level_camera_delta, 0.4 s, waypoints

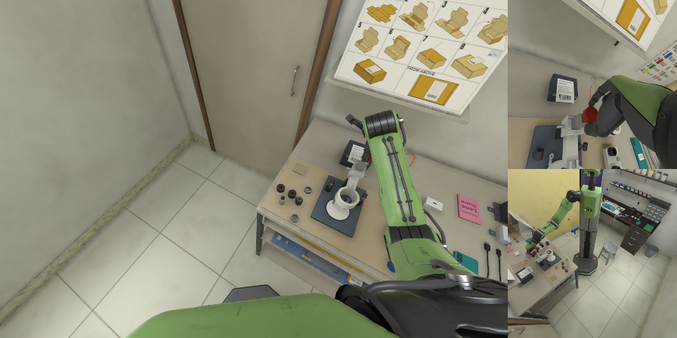R 400 550 447, 2 100 -1, 85 -1 53, 22, tips 11 21 124, 21 73 126, 7 44 70, -10 41 62. Base. Camera 801, 0 82 58, 100 0 0

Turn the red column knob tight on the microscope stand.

R500500500500500500478t492517500i509484498m500500500r500500500 B500500500
